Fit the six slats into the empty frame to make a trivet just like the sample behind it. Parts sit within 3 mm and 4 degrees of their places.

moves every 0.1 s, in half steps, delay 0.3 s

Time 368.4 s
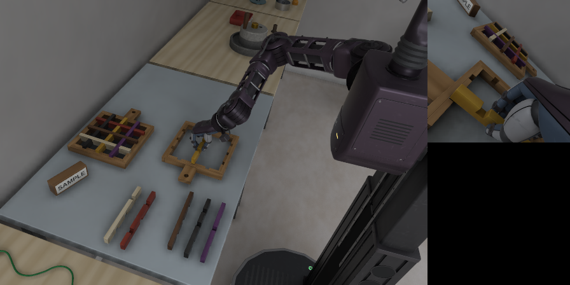C542 R509692455500600501406499533007t512529605i520548606m505548605r491534550l484531548e564622500

R504500502
R505502498
hold
R500502496
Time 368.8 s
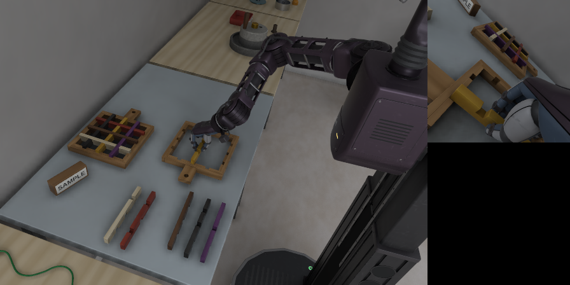C542 R509693455499600501406499533007t512529605i520548606m505548605r491534550l484531548e564623500

R498504495
R499510497
R501514498
R503510499
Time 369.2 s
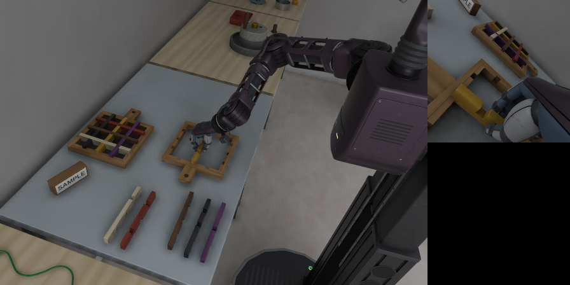C542 R509694455499600501406499533007t512529605i520548606m505548605r491534550l484531548e564623500

hold
hold
R501502498t501509497i499495498m500495498l500499501
Rt499500500i500499500m500499500l500500501
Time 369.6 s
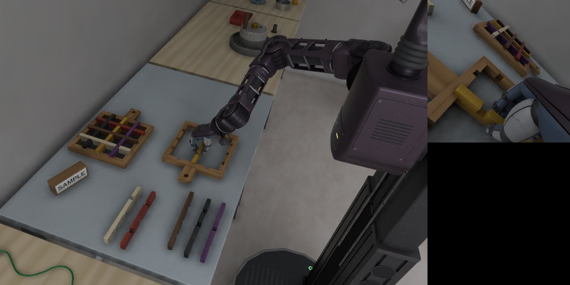C542 R509696455499600501406499533007t512529605i520548606m505548605r491534550l484531548e564624500

Rt500498500i500502500m500502500l500501500
R501500498t500496500i500504500m500504500l500501500
R501494498t500492500i500511500m500510500r500500502
R499484497i500510500m500509500r500500503l500501501
R495462493t500496500i500506500m500505500r500500503
R486444482503498499500t501500500r500500503e479466497
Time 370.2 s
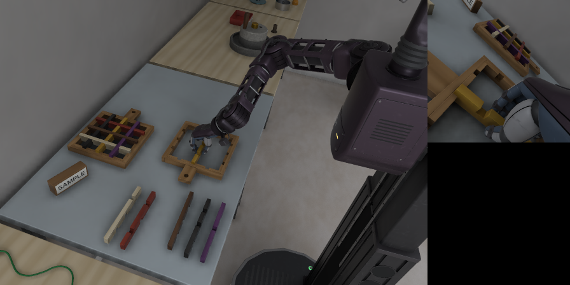C542 R509696455500600501406499533013t512525605i520551606m505551605r491534550l483531549e564624500

R461450452509496500500i500499500e447470463
R431468421513494500500r500500502e412470420
R417486405516494499500e396456388
R411494402518494500500r500500501e406456373
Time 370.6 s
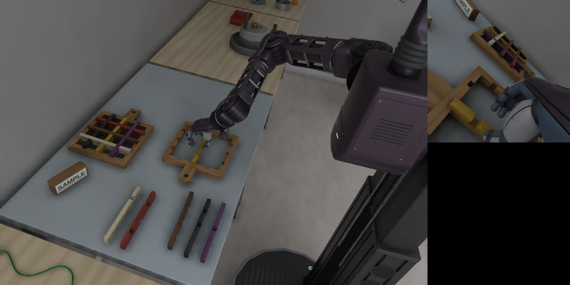C542 R506688453499600503405499532025t512520605i520559606m505558605r491534553l482532550e563621500

R414496406517494501500r500500501e429478371
R419498410515494501500e451502375
R430498420513496500500e471512389
R445498434511496501500e486524409
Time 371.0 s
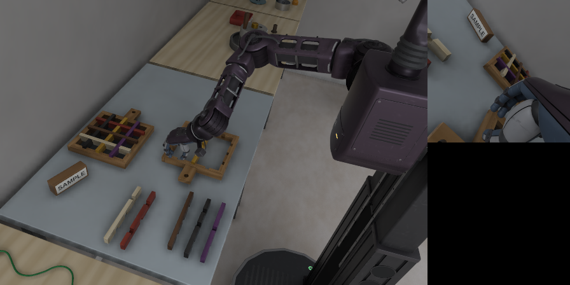C542 R489685434500599514404496528024t513521605i520558606m505558605r491533555l482532550e543613479

R470500461e495518446
R491502487e500510482
hold
hold
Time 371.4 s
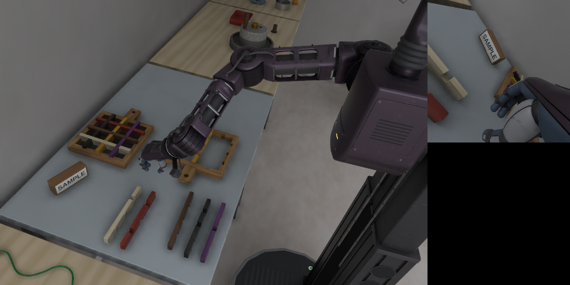C542 R475685419500597523403494524024t513521605i520558606m505558605r492533555l482532550e536615455

hold
hold
hold
R502500501
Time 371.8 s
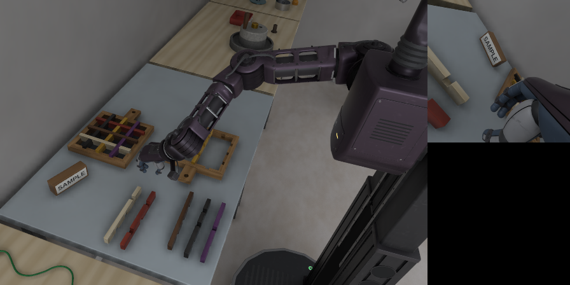C542 R474685419499597523403493524024t513521605i520558606m505558605r492533555l482532550e536616453

hold
hold
hold
B500504499
B498514498
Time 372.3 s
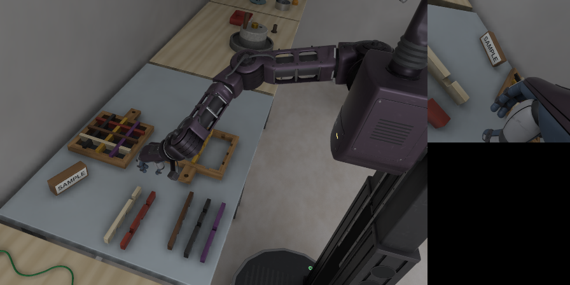C542 R474685419499597523403493524024t513521605i520558606m505558605r492533555l482532550e536616453

B496528495
B495542493
B494553491
B493558490
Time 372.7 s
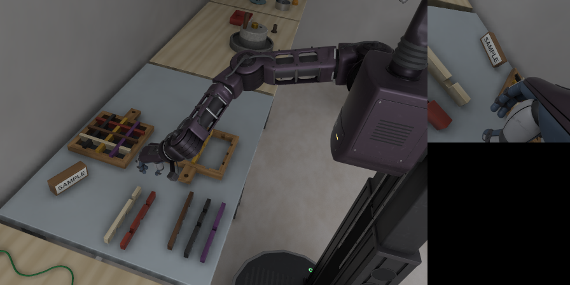C542 R474685417499597523403493525024t513521605i520558606m505558605r492533555l482532550e535616451

B493559489
B494557489
B495551491
B495540493
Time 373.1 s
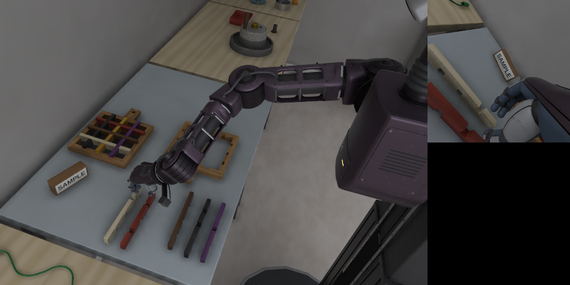C542 R472685399500597523404493527024t513521605i520558606m505558605r492533555l482532550e534616432

B497526496
hold
hold
hold
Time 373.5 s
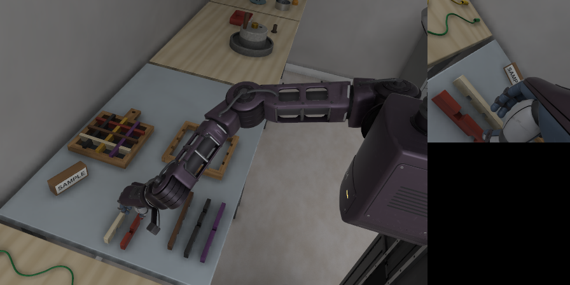C542 R469685380501597524405493530024t513521605i520558606m505558605r492533555l482532550e532616413

hold
hold
hold
hold
